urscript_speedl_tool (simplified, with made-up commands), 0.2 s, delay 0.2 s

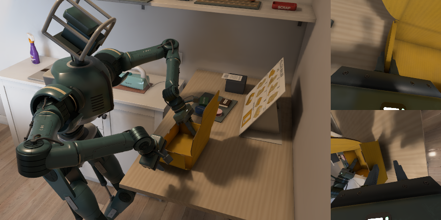R 13 723 858, 38 81 44, -36 57 -74, 42. L 156 784 1149, 55 79 -26, -43 0 -90, 9. Base. Camera 1726, 1 51 86, 100 -3 0

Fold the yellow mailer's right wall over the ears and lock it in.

right: speedl(in_tool([-0.007, -0.072, 0.064, 0.31, 0.34, 0.09]), a=5)
right: rq_move(102)
left: speedl(in_tool([0.000, 0.000, 0.000, 0.00, 0.00, 0.00]), a=5)
left: rq_move(237)
set_base([0.000, 0.000, 0.00])
